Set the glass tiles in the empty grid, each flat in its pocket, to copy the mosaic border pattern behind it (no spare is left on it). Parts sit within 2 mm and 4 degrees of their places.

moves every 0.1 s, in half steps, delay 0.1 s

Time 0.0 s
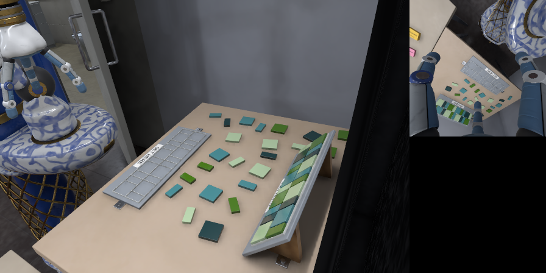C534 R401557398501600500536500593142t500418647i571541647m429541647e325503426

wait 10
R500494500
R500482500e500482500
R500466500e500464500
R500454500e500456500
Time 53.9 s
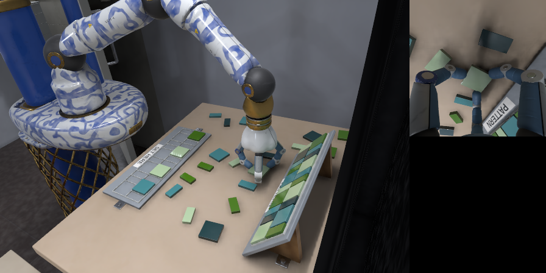C534 R520628401501600501576500436046t500470635i528514634m472514634e467524447

R458478498500498500500
R434476493500496500500
R406478491501494503500
R385482491502494504500
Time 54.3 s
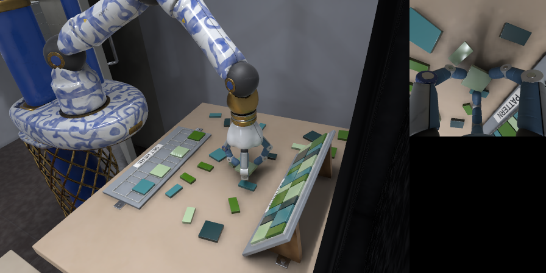C534 R509624400502600501578499437046t500470635i528514634m472514634e463516447

R371486489502494504500
R369490490502494504500e455442488
R366492490502494504500e455450484
R366494490502494504500
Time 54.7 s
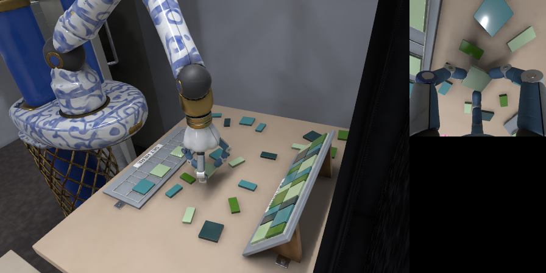C534 R482621398500600502581501441046t500470635i528514634m472514634e453501445

R361498490502494504500
R361500490501494506500m509498497
R373502490501494506500
R383504490502494504500
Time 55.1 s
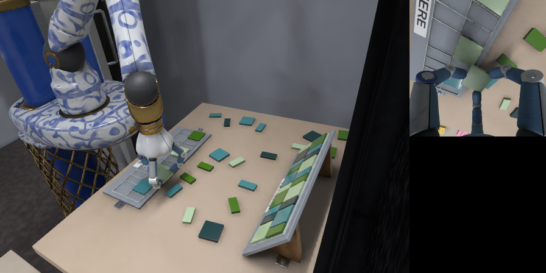C534 R453621395498600502583502444046t500470635i528514634m472514634e442492438

R404506492
R421508494501498503500
R446508497501498503500t500502500
R468508497501498503500m509499497
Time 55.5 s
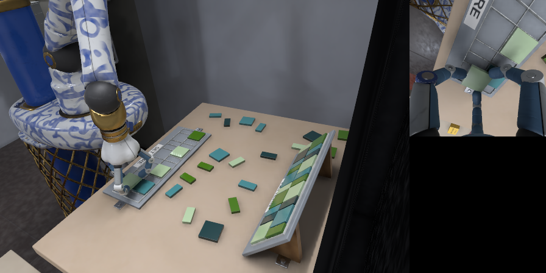C534 R433623394497600503585504447046t500470635i528514634m472514634e432488430

R484506499i490499496
R494504498
hold
hold
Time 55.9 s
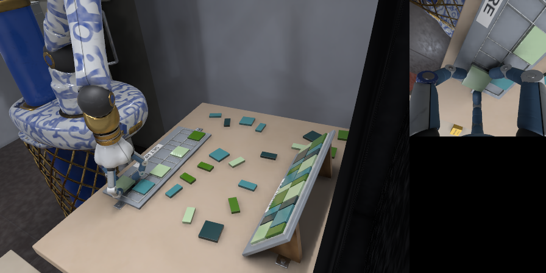C534 R430624393497600503585505447046t500470636i528514634m472514634e431488427

hold
hold
R500500500m510498496
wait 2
R500504500
R500508500
R501510498
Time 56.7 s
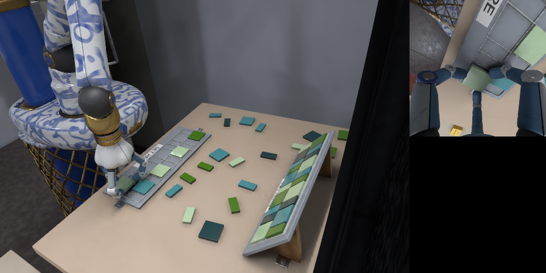C534 R430625393496600503585505447046t500470636i528514634m472514634e431489427

R501508498m510499496
R500506500
hold
R499502502
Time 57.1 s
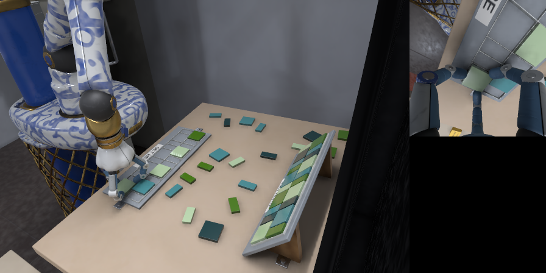C534 R430626393496600503585505447046t500470636i528514634m472515634e432490425

hold
R500500500
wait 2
Rt500501499i495499498m505499498
Rt500499500i499500500m501500500
Ri501500501m499500501
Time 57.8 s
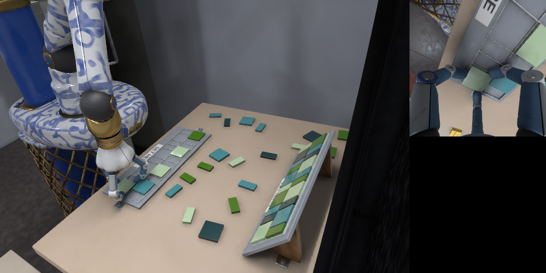C534 R430626393496600503585505447046t500470636i528515634m472515634e432490425

Rt500498500i502501503m498501503
Rt500498500i502501504m498501504
Rt500497500i502502504m497502504
Ri503502504m497502504
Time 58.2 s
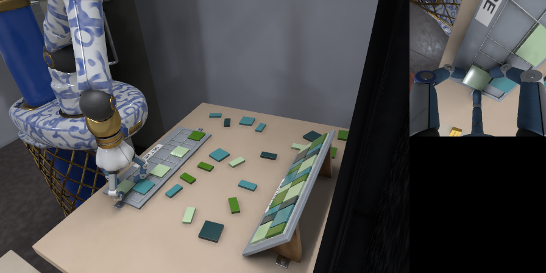C534 R430626393497600503585504447048t500468636i529515636m472515636e432490425

Ri504502504m496503504
Ri505503504m495503504
R500504500
R500502500i502502500m494504504
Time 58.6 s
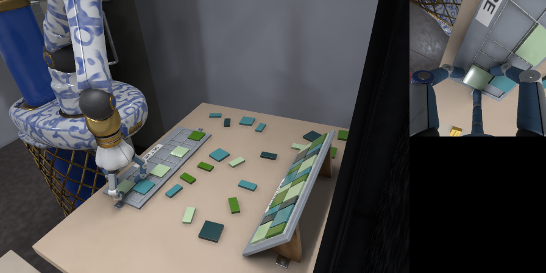C534 R430626393497600503585504447051t500466636i531516640m472515637e431489426

R501500498i501502499m493504504e508504503
R501498498m493504504e507504505
R501496498i500501499e504500505
R500494500i499501500m502499498
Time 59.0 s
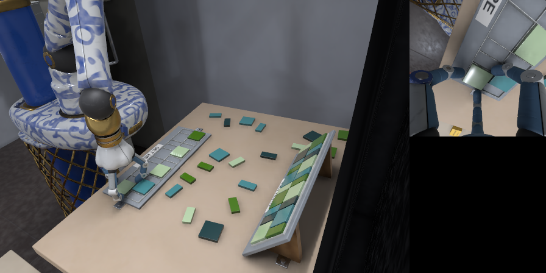C534 R430625393496600503585505447057t500466636i532517639m466518641e432490427

Ri499500500m505497495
Rt500499500i499500499m506497493
Rt500498501i498499497m503499495
Ri497499496
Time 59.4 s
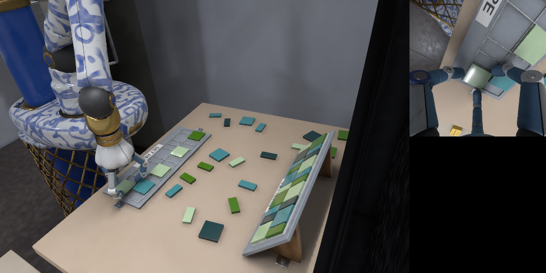C534 R430625393496600503585505447052t500466636i531517638m471516636e432489427

R503494499t500498502i501501500m497502503
R508486503
R524480511500502500500i502502502m498502503
R544478521500506500500t500501500m499501501
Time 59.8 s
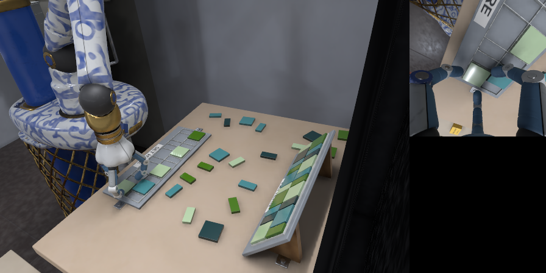C534 R431623394496600503585505447056t500463638i531517637m469517637e432488429

R566478531498510499500t500501499
R588480541498512499500
R605486548499514497500t500499500
R616492551498516496500
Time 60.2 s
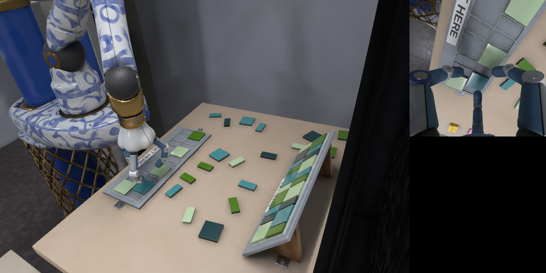C534 R447618401497600502581504441056t500464637i531518638m468518638e436487440

R619496553498516496500
R618500555498516496500
R615506552498516496500e542532556
R605510548499516497500e542536551
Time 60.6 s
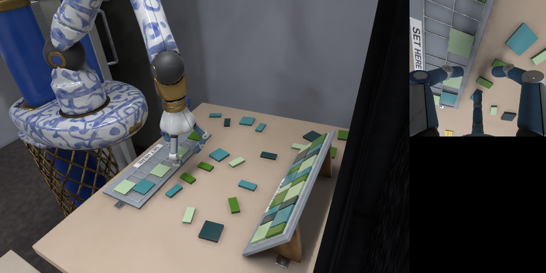C534 R473617413499600501573502432057t500463638i531518638m468518638e444490453

R590514542499514497500
R571518532499510497500
R550520522501506496500
R530520513499504497500
